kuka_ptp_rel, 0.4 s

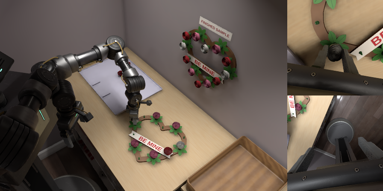R joints 135 0 -87 116 -69 41 -145, 316 21 419, 0 0 -100, 0 -100 0, 110. L joints 85 57 -109 109 -69 -10 151, 439 392 55, 0 0 -100, 17 -99 0, 34. Torso joints 771. Base. Camera 700 -454 1190, -16 67 -72, 98 22 -2

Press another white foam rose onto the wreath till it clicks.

R: PTP_REL {A1 -0.05, A2 -0.14, A3 -0.25, A4 -0.42, A5 -0.06, A6 0.05, A7 -0.42}
L: PTP_REL {A1 -1.39, A2 -0.53, A3 -0.10, A4 -1.53, A5 1.25, A6 -0.50, A7 -1.11}
L: GRIP(32.2)
